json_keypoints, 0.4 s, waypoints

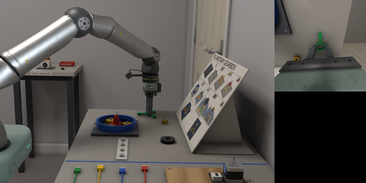R 556 418 25, 0 0 -100, -5 100 0, 32. Base. Camera 480 -973 422, 2 97 -22, 100 -1 2
{"arm": {"points": [555.6, 417.7, 145.2, 556.9, 391.5, 25.2, 554.2, 443.8, 25.2]}, "base": [0.0, 0.0, 0.000]}

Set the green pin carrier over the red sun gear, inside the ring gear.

{"arm": {"points": [534.9, 389.3, 195.9, 534.1, 379.1, 75.9, 535.9, 399.7, 75.9]}, "base": [0.0, 0.1, 0.000]}
